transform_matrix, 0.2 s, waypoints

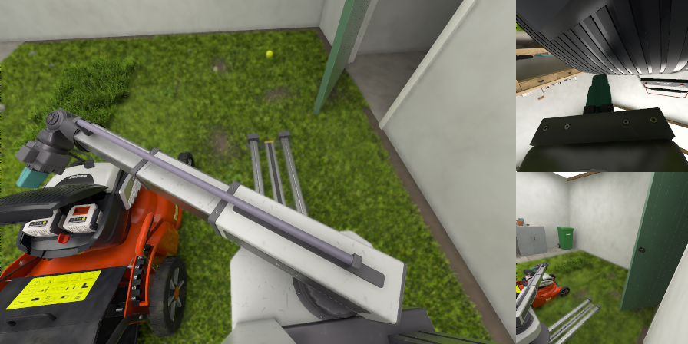R 356 747 528, -75 53 -39, -58 -82 0, 0. Base. Camera 24 163 996, 54 -6 -84, -11 -99 0
matrix: 0.315 -0.579 -0.752 0.356 -0.223 -0.815 0.534 0.747 -0.923 0.000 -0.386 0.528; gripper: 0.000
base: 0.000 0.000 0.000

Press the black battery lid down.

matrix: 0.375 -0.578 -0.724 0.328 -0.266 -0.816 0.514 0.748 -0.888 0.000 -0.460 0.514
